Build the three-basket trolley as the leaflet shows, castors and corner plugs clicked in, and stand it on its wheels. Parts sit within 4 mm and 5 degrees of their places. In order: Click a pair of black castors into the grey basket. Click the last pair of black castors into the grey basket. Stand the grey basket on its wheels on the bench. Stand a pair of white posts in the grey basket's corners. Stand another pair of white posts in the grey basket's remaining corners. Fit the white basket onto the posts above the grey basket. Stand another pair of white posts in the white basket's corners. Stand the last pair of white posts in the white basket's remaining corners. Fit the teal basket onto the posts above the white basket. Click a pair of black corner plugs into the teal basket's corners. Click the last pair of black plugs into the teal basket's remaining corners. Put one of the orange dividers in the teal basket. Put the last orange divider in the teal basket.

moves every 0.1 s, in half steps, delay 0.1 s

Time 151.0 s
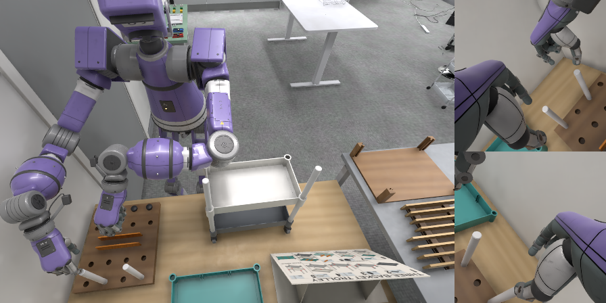C550 R386680292500600501551500414029t515517624i515578625m506543574r490540566e354644382 L416667315500600500523500597029t515484625i515423626m507456574r490460566e495628357

R481542492500506502500 L496598450
R482542490 L495582429
R480542490500504500500 L494564411
R482538490500504500500 L496548405
R489524494498504500500 L498524434500498502500
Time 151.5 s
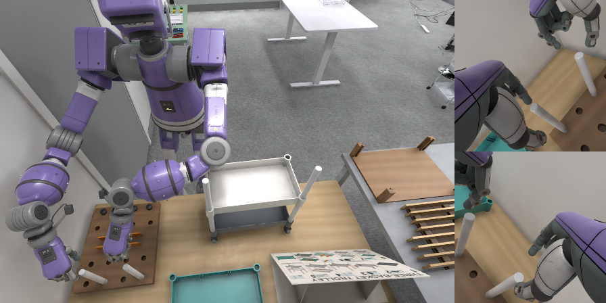C550 R381691289500600501547501412029t515517624i515578625m506543574r490540566e355646382 L415691301501600500523500597029t515484625i515423626m507456574r490460566e488636360

L500506473
R500500502
hold
hold
hold
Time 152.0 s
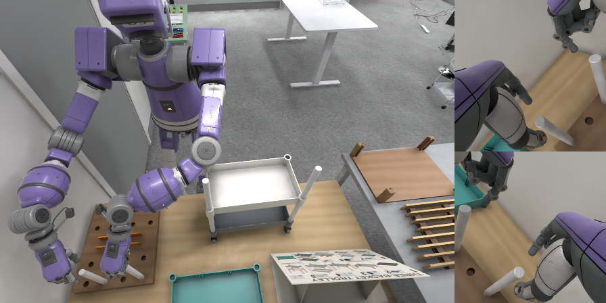C550 R380694289500600500545500411029t515517624i515578625m506543574r490540566e356647382 L414694293500600500523500597029t515484625i515423626m507456574r490460566e482635360

hold
R502500500
hold
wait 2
R502528500t500503500i500498500 L500526498t500496500i500503500
R502552498t500505500i500495500 L500552498t500494500i500505500
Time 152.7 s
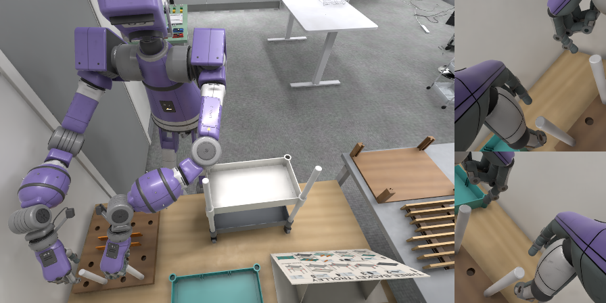C550 R380694289500600500545500411029t515517624i515578625m506543574r490540566e356647382 L414694293500600500523500597029t515484625i515423626m507456574r490460566e482635360

R502558500 L500558500t500494500i500506500
R500536498500500500500t500504500i500495500 L500536500t500495500i500506500e489508506
R500520500t500503500i500495500 L500518500t500496500i500506500
Rt500503500 L500508500t500496500i500506500
Rt499503500i499495500 Lt500496500i500506500
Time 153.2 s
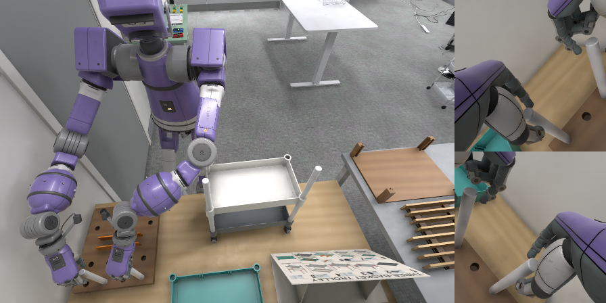C550 R380704289500600500545500411019t515523624i516570625m506543574r490540566e359649382 L415704293500600500523500597017t515476625i515431626m507456574r490460566e479638362

Rt499503500i499495500 Lt500495500i500506500
Rt500503500i500495500 L500500500t499495500i500506500
Rt500504500i500494500 Lt499495500i500506500
R500500500i500494500 Lt500495500i501507500
Rt500504500i500494500 Lt501497499i501504499
